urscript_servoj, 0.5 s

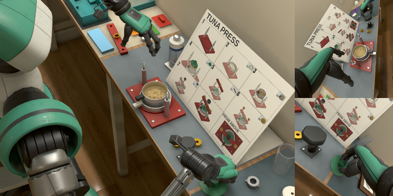R joints 0 57 15 119 58 -73 7, 463 -368 28, -1 0 -100, 99 17 -1, 20, tips 15 28 124, 24 62 125, 6 63 126, -10 40 66, -21 39 60. L joints 101 61 -79 120 91 -64 12, 462 106 169, 1 -1 -100, -65 76 -1, 96, tips 15 10 123, 24 -102 126, 6 -103 125, -10 -41 66, -22 -39 59. Torso joints 228. Base. Camera 21 -823 1041, 30 60 -74, 89 -46 -1
servoj([-0.0016, 0.9929, 0.2633, 2.0788, 1.0087, -1.2779, 0.1300]) # right
rq_move(202) # right
set_thumb([0.015, 0.028, 0.124]) # right
set_index([0.024, 0.062, 0.125]) # right
set_middle([0.006, 0.063, 0.126]) # right
set_ring([-0.010, 0.040, 0.066]) # right
set_little([-0.021, 0.039, 0.060]) # right
servoj([1.7652, 1.0595, -1.3857, 2.0961, 1.5805, -1.1087, 0.2056]) # left
rq_move(0) # left
set_thumb([0.015, 0.010, 0.123]) # left
set_index([0.024, -0.102, 0.126]) # left
set_middle([0.006, -0.103, 0.125]) # left
set_ring([-0.010, -0.041, 0.066]) # left
set_little([-0.022, -0.039, 0.059]) # left
set_torso([0.228])
set_base([0.000, 0.000, 0.0000])

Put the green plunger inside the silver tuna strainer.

servoj([0.0984, 1.0565, 0.2718, 2.1087, 1.0785, -1.3775, 0.1948]) # right
rq_move(254) # right
set_thumb([0.017, 0.053, 0.116]) # right
set_index([0.022, 0.049, 0.121]) # right
set_middle([0.006, 0.049, 0.120]) # right
set_ring([-0.010, 0.040, 0.060]) # right
set_little([-0.020, 0.040, 0.055]) # right
servoj([1.7373, 1.2543, -1.3514, 2.0841, 1.7049, -1.1198, -0.0249]) # left
set_thumb([0.015, 0.010, 0.124]) # left
set_index([0.024, -0.103, 0.125]) # left
set_ring([-0.010, -0.040, 0.065]) # left
set_little([-0.021, -0.039, 0.059]) # left
set_base([0.000, 0.000, -0.0003])
